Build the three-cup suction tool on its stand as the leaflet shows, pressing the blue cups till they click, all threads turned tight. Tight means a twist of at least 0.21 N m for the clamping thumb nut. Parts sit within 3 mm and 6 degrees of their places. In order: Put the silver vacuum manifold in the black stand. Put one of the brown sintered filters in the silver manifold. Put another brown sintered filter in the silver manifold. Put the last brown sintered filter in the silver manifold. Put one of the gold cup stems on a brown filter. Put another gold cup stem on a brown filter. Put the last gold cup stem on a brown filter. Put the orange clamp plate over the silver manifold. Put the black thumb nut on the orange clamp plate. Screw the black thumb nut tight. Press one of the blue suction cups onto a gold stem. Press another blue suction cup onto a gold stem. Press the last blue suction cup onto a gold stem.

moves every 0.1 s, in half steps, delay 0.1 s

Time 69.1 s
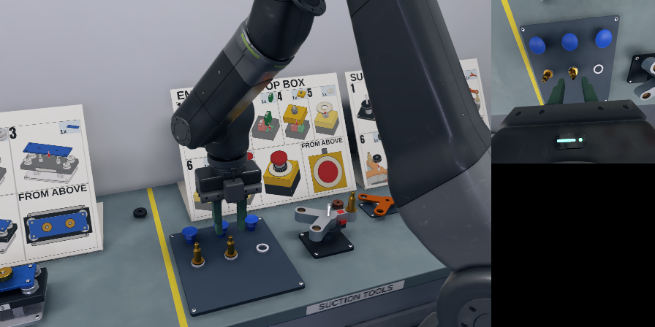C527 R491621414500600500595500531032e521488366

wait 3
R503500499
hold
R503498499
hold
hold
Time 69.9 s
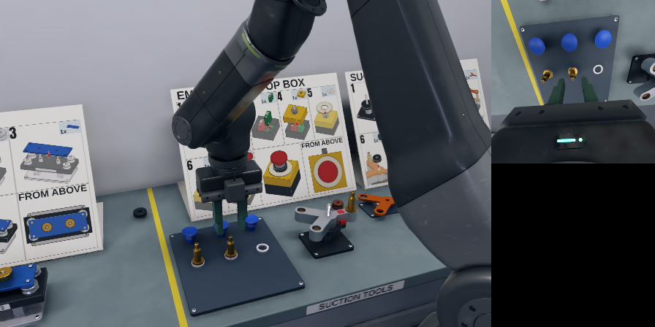C527 R491621414500600500595500531032e521488367

hold
R502512496500500500496
R502524496
R502534496
R501536498
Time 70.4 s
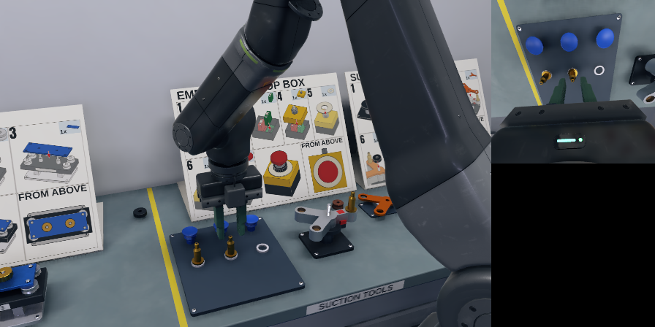C527 R491624414500600500595500531028e520489368

R501532498
R503526499
R504514497
hold
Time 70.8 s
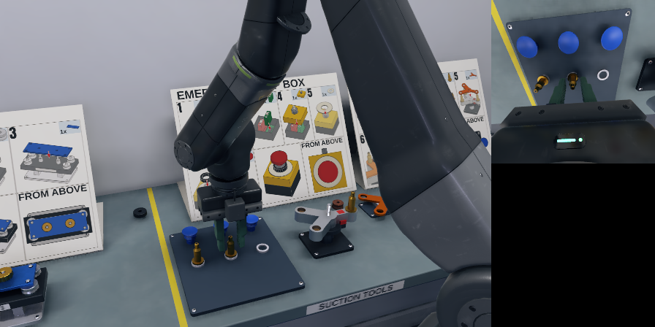C527 R491631414500600500595500531028e516493371

hold
R500498500500500500471
hold
hold
hold
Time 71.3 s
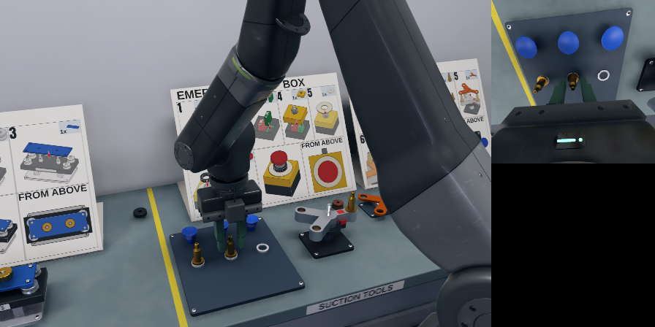C527 R491631414500600500595500531020e515494371

hold
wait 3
R503478499
R505456498
R519444498
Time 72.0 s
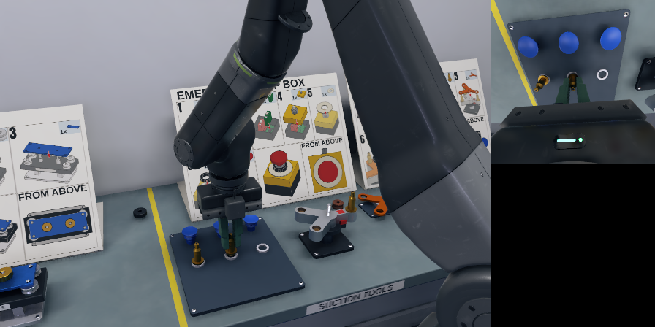C527 R491628414500600500595500531012e516493371

R537446498
R564454501
R589464502
R601468499
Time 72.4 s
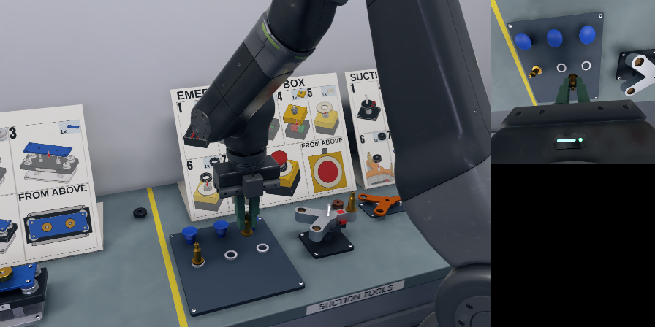C527 R502618414500600500595500531012e526485366

R601468499
R598468500
R594470500
R574476499
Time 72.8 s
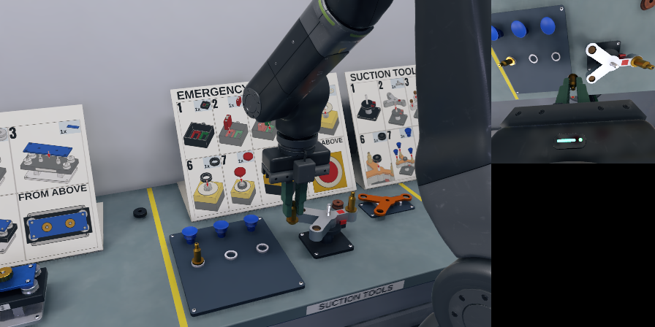C527 R523611414499600500595501531012e540479362

R552484499
R525492499
R507496499
hold
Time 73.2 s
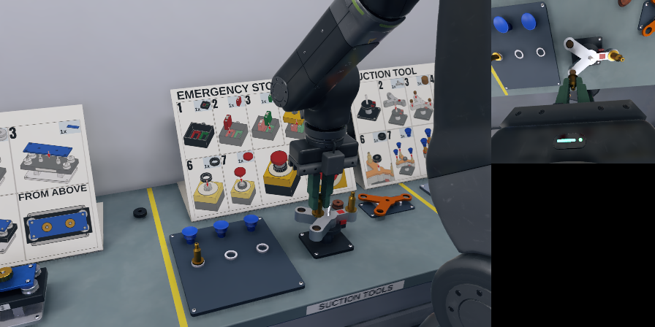C527 R532608415500600500595500531012e547477359

hold
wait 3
R498500499
hold
hold
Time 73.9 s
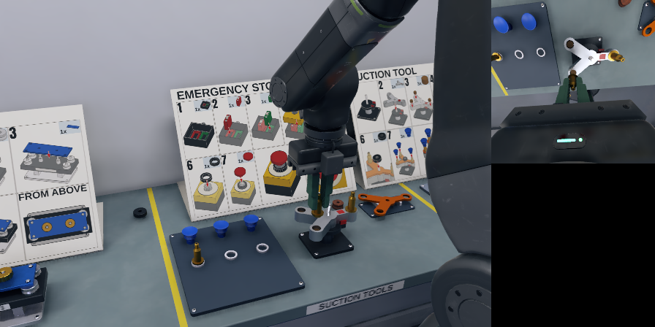C527 R532608415500600500595500531012e547477359

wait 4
R503514499
R504530497
R501532498
R501524498
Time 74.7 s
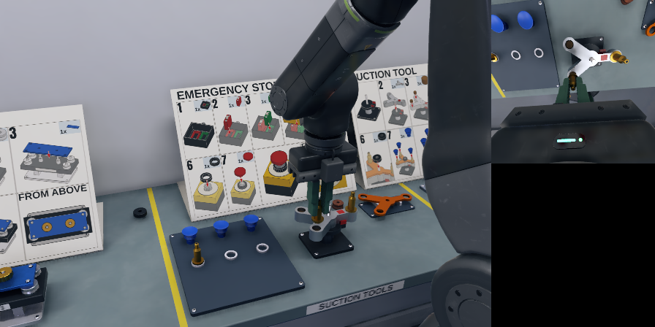C527 R532612415500600500595500531012e545478362

R501518498
R501514498
R501508498
hold
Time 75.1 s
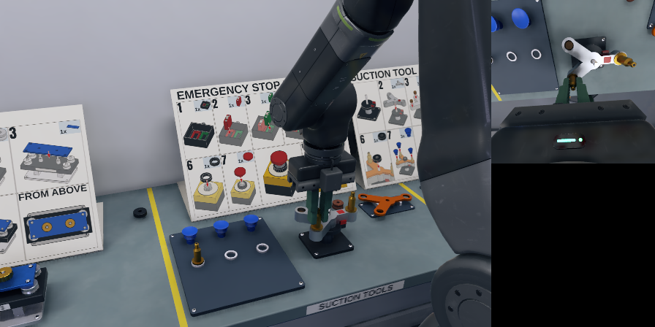C527 R532617415500600500595500531012e543480366

hold
hold
R501500498500500500511
hold
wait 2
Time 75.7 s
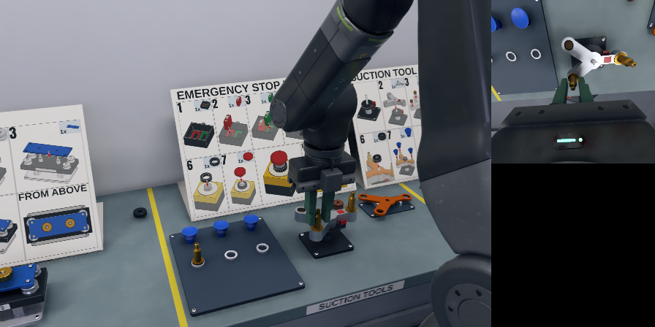C527 R532617414500600500595500531023e543480366

hold
hold
R500480500502500501509
R498460499
R488452496
